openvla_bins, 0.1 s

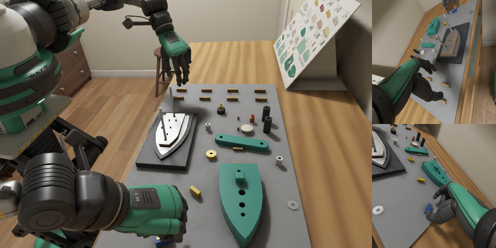R -40 175 423, 6 73 68, 94 -27 21, 28, tips 15 17 125, 15 77 126, 6 43 74, -10 41 66, -22 39 60. L -35 -150 784, 9 80 60, -54 -46 70, 62, tips 15 -8 125, 24 -85 126, 6 -85 126, -10 -41 66, -22 -39 60. Base. Camera 442, -9 -80 -60

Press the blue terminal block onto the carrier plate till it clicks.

128 128 128 128 128 128 74 128 128 128 128 128 128 128 128 128 128 128 128 128 128 128 128 128 128 128 128 128 165 128 128 128 128 128 128 128 128 128 128 128 128 128 128 128 128 128 128
